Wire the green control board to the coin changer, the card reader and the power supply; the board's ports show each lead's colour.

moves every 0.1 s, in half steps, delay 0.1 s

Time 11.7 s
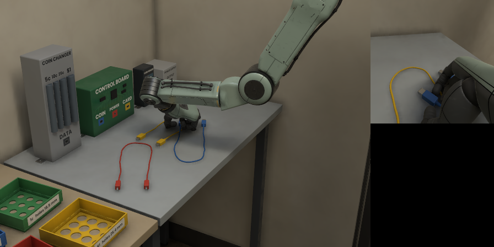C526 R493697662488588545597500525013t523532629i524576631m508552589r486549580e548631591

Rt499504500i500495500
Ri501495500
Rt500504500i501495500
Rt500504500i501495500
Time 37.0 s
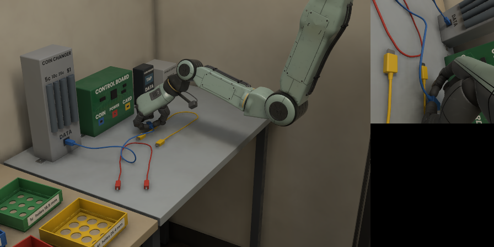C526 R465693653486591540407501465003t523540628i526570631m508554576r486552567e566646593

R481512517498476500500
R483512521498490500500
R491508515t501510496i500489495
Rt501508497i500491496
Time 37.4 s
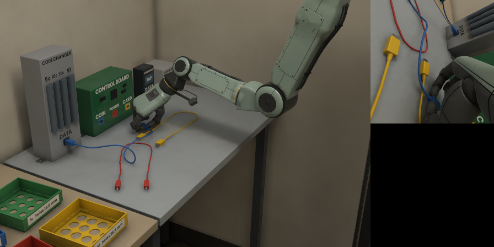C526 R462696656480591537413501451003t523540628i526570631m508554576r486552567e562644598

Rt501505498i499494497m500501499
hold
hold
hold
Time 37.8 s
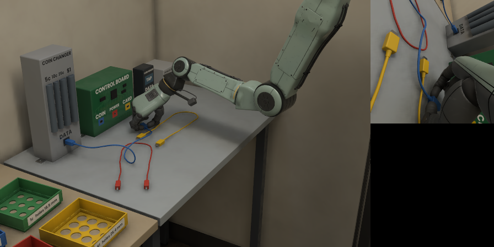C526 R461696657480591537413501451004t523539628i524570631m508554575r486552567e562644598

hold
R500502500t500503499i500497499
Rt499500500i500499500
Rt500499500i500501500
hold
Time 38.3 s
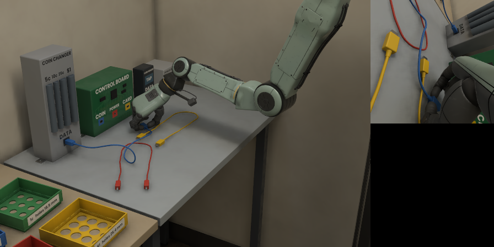C526 R461696657480591537413501451004t523539628i524570631m508555575r486552567e562644598

Rt501499500i500502500
R498500500t500499500
Rt500495500i499506500m500500501r500500501
Rt499491500i498512500m500499506r500498505
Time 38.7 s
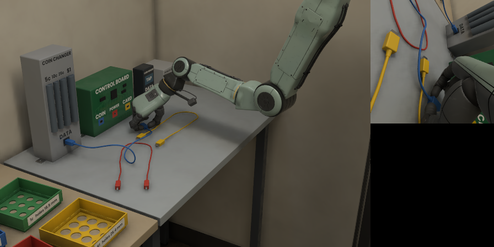C526 R461696657480591537413501451007t524537629i524571631m508555575r486552567e562644598

Rt499490500i498517499m500497509r500499506
Rt499490500i498519498m500498509r500499506
Rt499493501i499512499m500499508r500499506
Rt499496500i499503500r500498505
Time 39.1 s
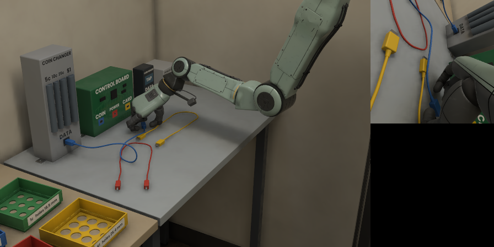C526 R461696657480591537413501451025t523526628i522588630m508552584r486551573e561644598

Rt500499500i500497501m500500504r500498505
hold
Rt500501500
hold
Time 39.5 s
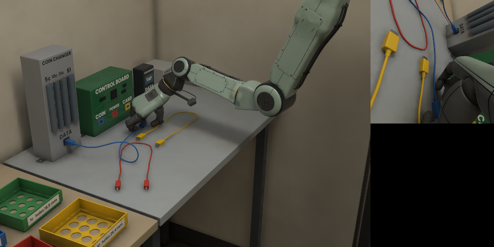C526 R461696657480591537413501451029t522523629i522590630m508552589r486548580e561644598

R500498500
R500480500
R500462500500502500500
R500462500496516498500
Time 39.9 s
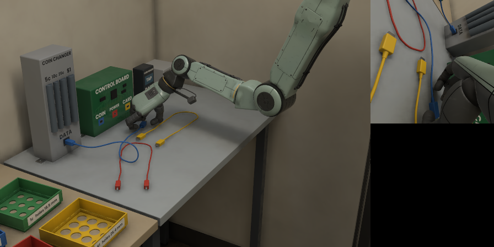C526 R461692657480591537412501452028t522524629i522590630m508552590r486548580e561644598

R502472498492532496500
R500482498488544495500
R500488500486550497500
R500488500486552497500
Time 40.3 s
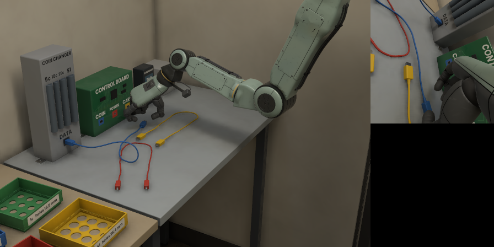C526 R462688657492594534403501476028t522524629i522590630m508552590r486548580e561644597

R502490498484552499500
R500490500484554501500
R502494500486554501500
R502492500486552503500
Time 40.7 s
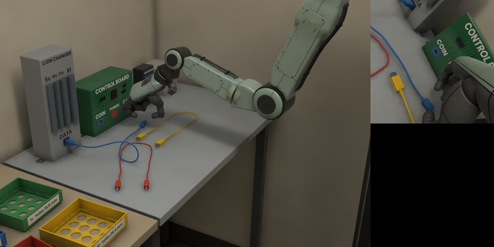C526 R463686656504597523401501516028t522524629i522590630m508552590r486548580e560644595

R502492498486552505500
R502494498486554507500
R502494498486554509500
R502496498489552511500
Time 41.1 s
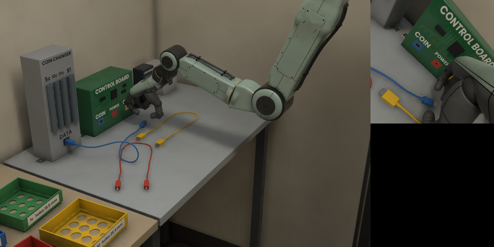C526 R463685655507599509416500554028t522524629i522590630m508552590r486548580e559644593

R504496498489552511500
R504496496489552511500
R504496498491554511500
R502498498493554512500
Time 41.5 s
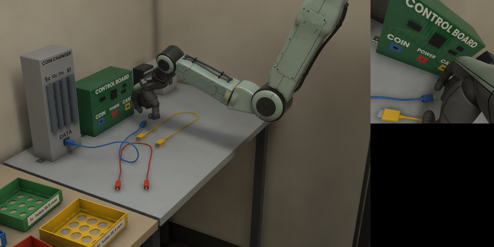C526 R464684654500600499444500583028t522524629i522590630m508552590r486548580e558644591

R502498496495552514500
R504498496497552514500
R504498494497552514500
R502498496497552516500
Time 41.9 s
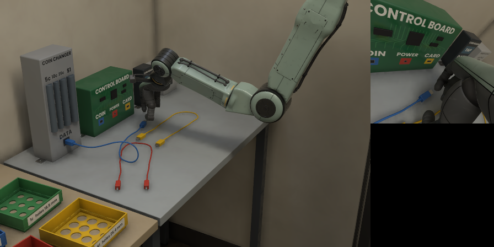C526 R464683654488599498481500598028t522524629i522590630m508552590r486548580e557644589

R502498496499554516500
R502498496501554514500
R502498494503552514500
R502498494505552514500
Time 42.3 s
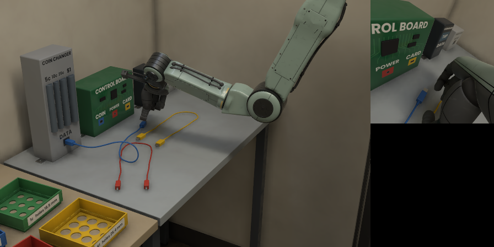C526 R464683653476597505522500598028t522524629i522590630m508552590r486548580e554644588

R502496494507554516500
R502496494509554514500
R502498494509552512500
R500496494511552511500
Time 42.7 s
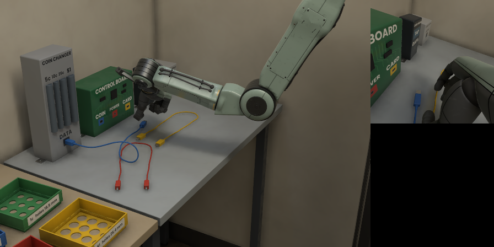C526 R464682652471593522559500581028t522524629i522590630m508552590r486548580e549641587

R500498496511552511500
R500498496511546509500
R500498496508540508500
R500498496506530504500
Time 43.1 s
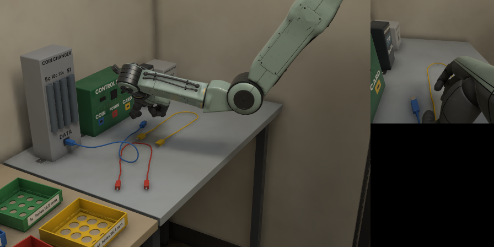C526 R465681652475588541586500551028t522524629i522590630m508552590r486548580e537635587

R500498498506522502500
R500500500504512502500
hold
R500500500
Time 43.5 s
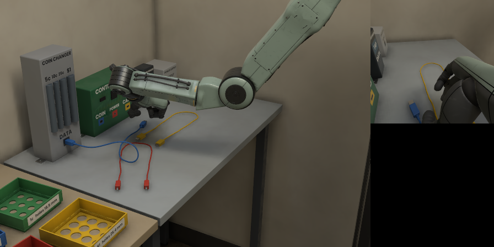C526 R465681652479586547591500542028t522524629i522590630m508552590r486548580e533633588

hold
hold
R500508500e500508500
R500522500e500522500
R500528500e500530500
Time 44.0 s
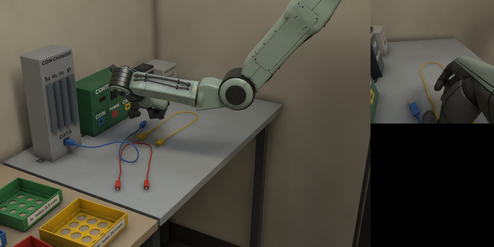C526 R465682652479586546591500542028t522524629i522590630m508552590r486548580e533633588

R500522500e498524500
Re498510500
hold
hold
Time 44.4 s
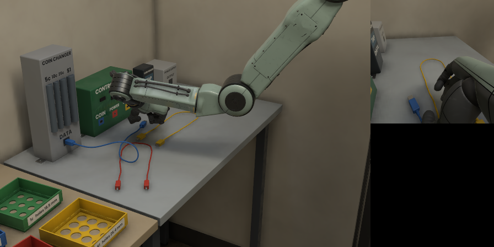C526 R465686652479586546591500542028t522524629i522590630m508552590r486548580e533638588

hold
R493512514500504500500t500499500
R484524527500508500500t500503500i500496500
R480532533498510500500t500504500i500495500
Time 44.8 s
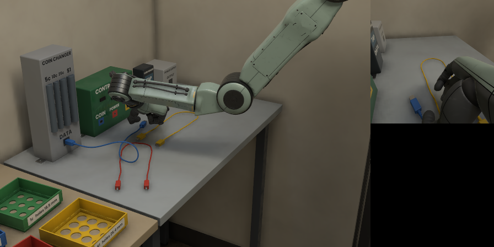C526 R464688654480586547592500540029t522523629i522590630m508552590r486548580e532637588

R482536531498510500500
R487532523500508500500t500504500i500495500
R493526512500504502500t500503500i500495500
R496520504t500503500
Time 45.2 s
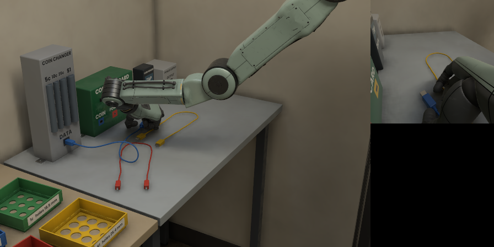C526 R460695660483586548594500534021t522528629i523583630m508552590r486548580e523628594

R498512502t500503500i500495500
R498506500t500503500i500495500
hold
Rt500503500i501495500
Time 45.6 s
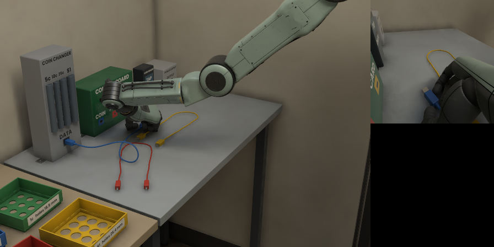C526 R460697660482586548594501534014t522532629i523577630m508552590r486548580e521626595

Rt500503500i501495500
Rt500504500i501495500
Rt499504500i500495500
Rt499504500i500495500
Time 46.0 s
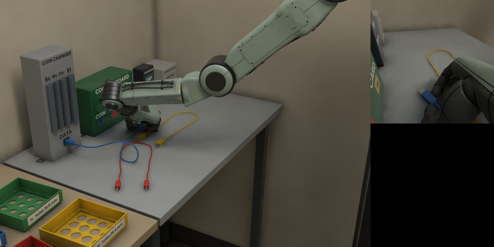C526 R460697660482586548594501534008t523535629i524572631m508552590r486548580e521626595

Rt500499500i500499500
Rt500504498i501495497m500500498r500500499
Rt501509496i502491495m500500496r500500496
R502502500t501513495i502489494
